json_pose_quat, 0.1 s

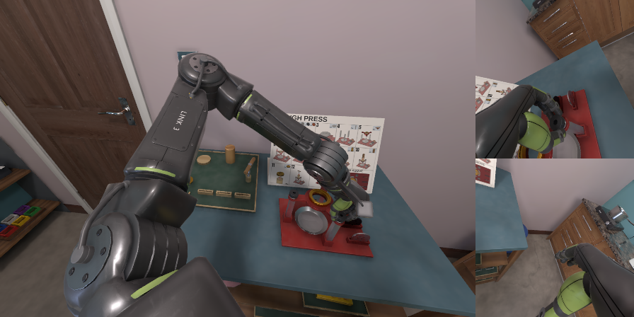R 423 -295 251, 0 0 -100, 100 0 0, 96, tips 15 -12 123, 21 106 124, 4 106 125, -13 107 122, -28 104 102. L 472 115 152, 0 1 -100, -89 46 0, 19, tips 16 -30 124, 24 -64 125, 7 -64 125, -10 -42 57, -22 -41 51. Base. Head 51 38. Camera 77 67 573, 50 61 -62, 77 -63 0
{"right": {"position": [0.423, -0.295, 0.251], "rotation": [0.001, -0.707, -0.707, 0.000], "gripper": 0.096, "thumb": [0.015, -0.012, 0.123], "index": [0.021, 0.106, 0.124], "middle": [0.004, 0.106, 0.125], "ring": [-0.013, 0.107, 0.122], "little": [-0.028, 0.104, 0.102]}, "left": {"position": [0.472, 0.115, 0.152], "rotation": [0.003, -0.520, 0.854, 0.004], "gripper": 0.019, "thumb": [0.016, -0.030, 0.124], "index": [0.024, -0.064, 0.125], "middle": [0.007, -0.064, 0.125], "ring": [-0.010, -0.042, 0.057], "little": [-0.022, -0.041, 0.051]}, "base": [0.000, 0.000, 0.000], "head": [0.886, 0.665]}

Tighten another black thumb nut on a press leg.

{"left": {"position": [0.473, 0.116, 0.151], "rotation": [-0.001, -0.409, 0.913, 0.003], "gripper": 0.004, "thumb": [0.015, -0.045, 0.119], "index": [0.023, -0.056, 0.122], "middle": [0.006, -0.057, 0.122], "ring": [-0.010, -0.043, 0.056], "little": [-0.021, -0.042, 0.051]}}
